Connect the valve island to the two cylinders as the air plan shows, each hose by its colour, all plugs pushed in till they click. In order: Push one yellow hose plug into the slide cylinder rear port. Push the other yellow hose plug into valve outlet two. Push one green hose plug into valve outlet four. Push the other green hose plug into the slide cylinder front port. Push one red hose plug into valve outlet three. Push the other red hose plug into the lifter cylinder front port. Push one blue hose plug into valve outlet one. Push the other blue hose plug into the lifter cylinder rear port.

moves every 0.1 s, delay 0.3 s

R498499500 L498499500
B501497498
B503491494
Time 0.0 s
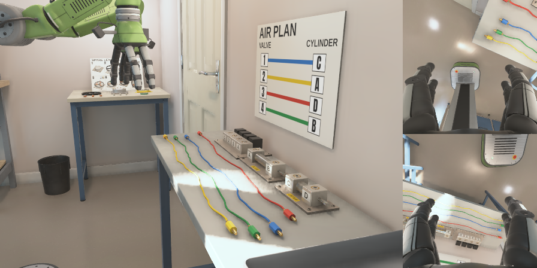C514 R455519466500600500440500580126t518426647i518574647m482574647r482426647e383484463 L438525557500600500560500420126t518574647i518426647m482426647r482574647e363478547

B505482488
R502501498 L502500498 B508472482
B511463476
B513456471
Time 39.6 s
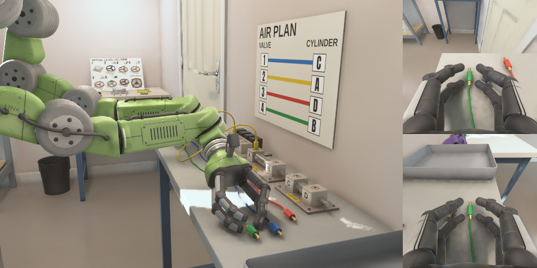C514 R522573386530550419406500465021t518482646i518519646m482518646r482482647e435534401 L477574545479549584597500524020t518518647i518482646m482482647r482518647e414536486

hold
Rt500504500i500496500r500506500 Lt500495500i500505500r500494500
R498503499t500504500i500496500m500495500r500507499 Lt500495500i500505500m500506500r500494500
Rt500504500i500496500m500495500 Lt500495500i500505500m500505500r500494499
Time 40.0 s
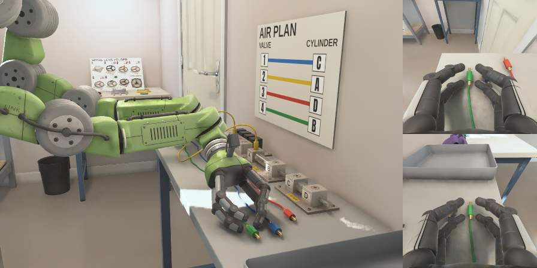C514 R522573386530550419406500465017t518484646i518517646m482517647r482483647e436534401 L477573545479550584597500524015t518516647i518484647m482483647r482517647e414536486

Rt500504500i500496500m500495500r500507499 L497503499t500495500i500505500m500505500r500493499
Rt500504500i500496500m500495500r500507499 Lt500495500i500505500m500506500r500493499
Rt500504501i500496501m500495500r500506500 Lt500495500i500505500m500506500r500493499
Rt500504501i500496501m500499500r500501500 Lt500495500i500505500m500501500r500499500
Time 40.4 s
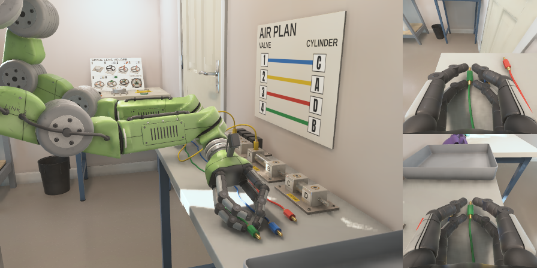C514 R522573386531550419406501465007t518489646i518512646m482512647r482486647e436534401 L477573545479550584597499524003t518509647i518490647m482489647r482514647e414536486

Rt500504500i500495500 Lt500496498i500507497m500507497r500492497
Rt500507496i500489494m500486494r500514494 Lt500497498i500506497m500506497r500493497
Rt500518489i500473483m500470483r500530483 Li500505497
R499497500501500500500t500514492i500479488m500476488r500524488 L499497499499499500500t500490495i500514493m500516493r500484493
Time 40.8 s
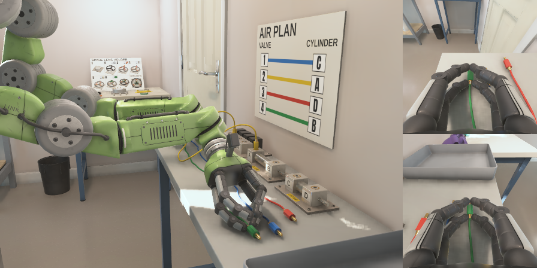C514 R522573386530550419406500465000t518494647i518508647m482510647r482489647e436534401 L477573545479549584597500524000t518506648i518493648m482491647r482511648e414536486

R499486502502501499500t500523486i500468478m500464477r500536477 L501486498499498499500t500478487i500531480m500533480r500467480
R501473508507506496500t500531478i500457465m500454463r500546463 L505473494496494493500t500468477i500544464m500545464r500454465
R503466516516513492500 L510466488491488484500t500467476i500544462m500546462r500453462
R505466522522518489500t500530478 L515466483488482478500t500468477i500544463r500453463
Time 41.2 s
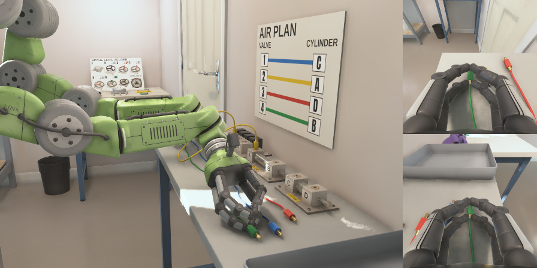C514 R522573386530551419406500465000t518495646i518506646m482508647r482491647e435534401 L477573545478550584597500525000t518505646i518494646m482492647r482510647e414536486

R506472527525521488500 L519472480486479476500
R507478530526521488500 L521478478485479476500
R507482532526521487500 L522483477485479475500
R506486533526522487500 L523486476485479475500
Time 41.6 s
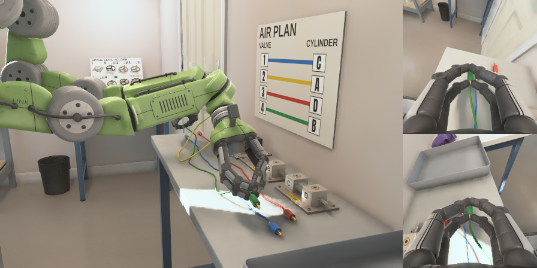C514 R523560394522566428403519487000t518496645i518505646m482508647r482491647e440528403 L482560539477566572588482544000t518504645i518495646m482493647r482510647e419530487

R506489534527522487500 L523488475485479475500e510489504
R507491534527521487500 L524491475485479475500
R508493535526521487500 L525494474485479474500
R510496536526521487500 L526496474486479474500
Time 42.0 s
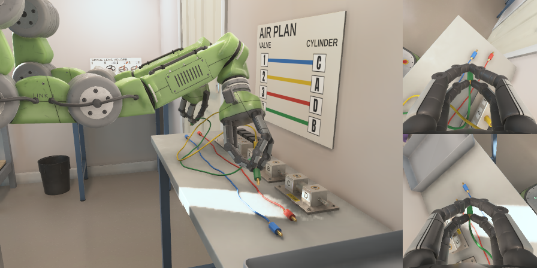C514 R527554409517585451410534527000t518497645i518505646m482508647r482491647e448522406 L493554528486586550560467573000t518504646i518495646m482493647r482510647e427523489

R510499538526520487500 L527499474486480475500
R511501538527521486500e504514502 L529501474485480474500e503522500
R512503539527521486500 L530503474485479474500
R513505538526520486500 L530505475486480475500
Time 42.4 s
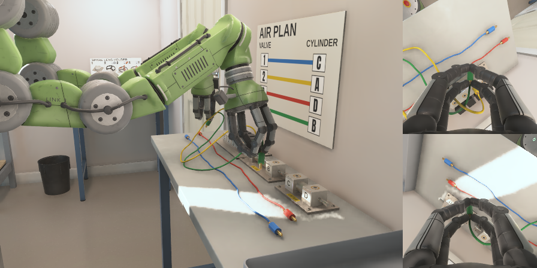C514 R531552425524595480431531565000t518497645i518505646m482508647r482491647e453525408 L505552517508595530521469593000t518504646i518495646m482493647r482510647e430525490

R515506536524519487500 L531507477487481476500
R516509530520515490500 L529509483489485480500
R515510522513509493500 L525509490493491487500
R511509513506504496500 L517508495497496493500
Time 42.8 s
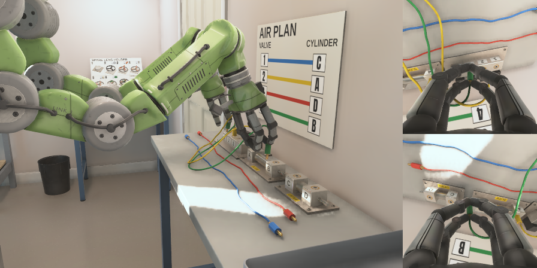C514 R537554442539592505459512591000t518497645i518505646m482508647r482491647e453534409 L519554506535592517484487598000t518504646i518495646m482493647r482509647e432535489

R506505506 L508505498
R502502501 L502502500
L500500500
R499500499
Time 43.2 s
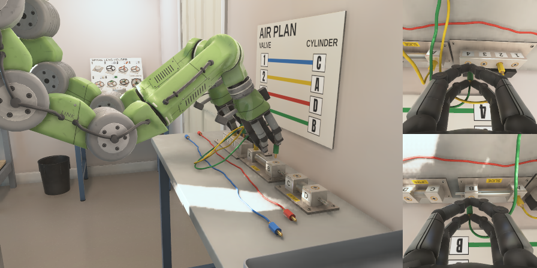C514 R543557451547587514472500596000t518497645i518505646m482508647r482491647e453539410 L529557502547587515471500596000t518504646i518495646m482493647r482509647e432540488

hold
hold
hold
hold
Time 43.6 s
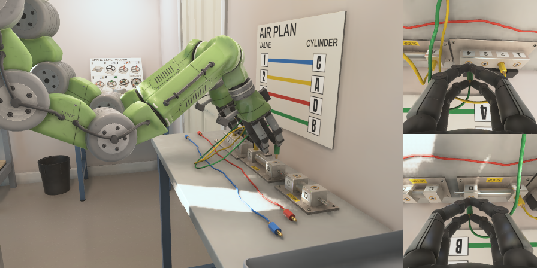C514 R543558451548587514471500596000t518497645i518505646m482508647r482491647e453540410 L529557502547587515471500596000t518504646i518495646m482493647r482509647e432541488

R499499500 Lt500481488i500532478
Lt500516501i500493499
Lt500517501i500491500
Li500489501
Li500487502
Li500491501
hold
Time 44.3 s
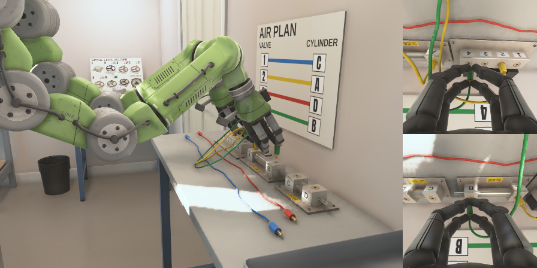C514 R543558451548587514471500596000t518497645i518505646m482508647r482491647e453540410 L529558502547587515471500596006t518515646i518492645m482493647r482509647e432541488

hold
hold
Rt500496498i500493494
Rt500482501i500510500
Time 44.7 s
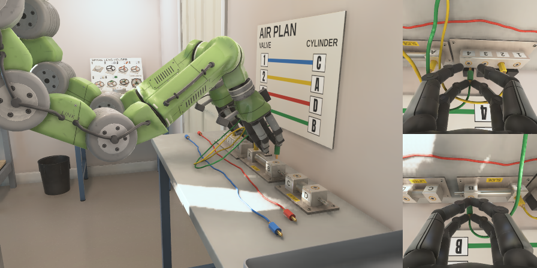C514 R543558451548587514471500596000t518497645i518505646m482508647r482491647e453540410 L529558502547587515471500596025t518521647i518479647m482493647r482509647e432541488

hold
Rt500489502i500514503
Ri500511502
hold
hold
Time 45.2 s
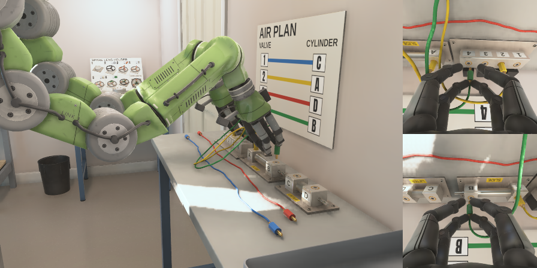C514 R543558451548587514471500596012t518482646i518511645m482508647r482491647e453540410 L529558502547587515471500596026t518521647i518479647m482493647r482509647e432541488

hold
hold
R497501500501500497500 L497501498
R495503501502500495500 L496502496500500501500
